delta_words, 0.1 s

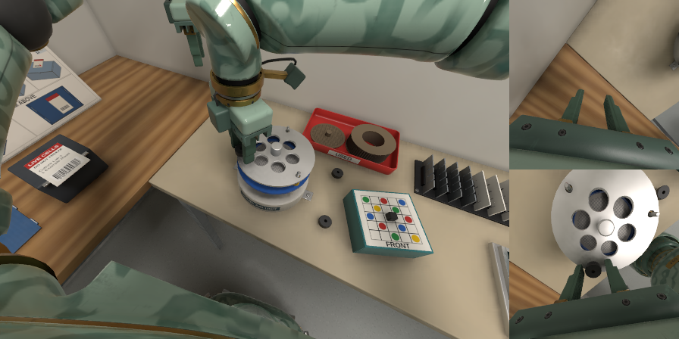R -24 279 238, -1 100 0, 53 0 -85, 37. L -146 240 523, 0 100 0, 6 0 -100, 37. Base. Head 17 56. Camera 407, 0 83 56, 100 0 0

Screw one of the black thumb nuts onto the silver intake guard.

R left 1 ccw 30 L tipaway 0 B500500500
